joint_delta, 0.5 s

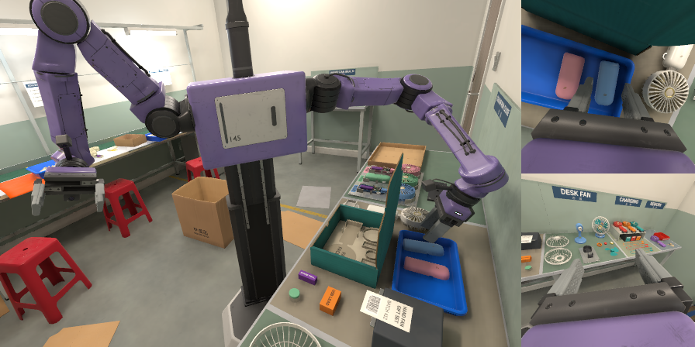R joints 161 21 -76 142 -128 111 136, 309 -439 341, 94 27 -21, 33 -88 34, 94. L joints 65 84 86 94 -47 -87 81, 364 434 72, -24 -32 -91, -80 60 0, 53. Torso joints 839. Base. Camera 840 -127 574, -90 16 -41, 23 97 -11

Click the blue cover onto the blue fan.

R500500500500500500500500 L474454471445486559449499 B500500500
